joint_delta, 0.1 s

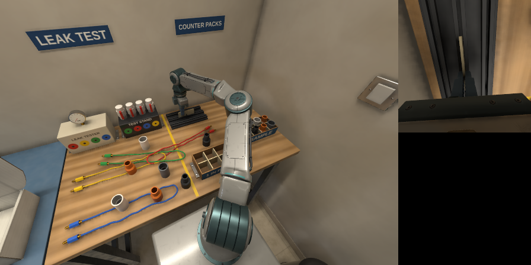R joints -137 -69 -101 70 -67 87 -64, 679 -102 47, 0 0 -100, -100 2 0, 3. Torso joints 444. Base. Head -26 46. Camera -4 115 607, 63 -30 -72, -43 -90 0

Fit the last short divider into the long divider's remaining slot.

R499508504493506509497497 B500500500 E500500
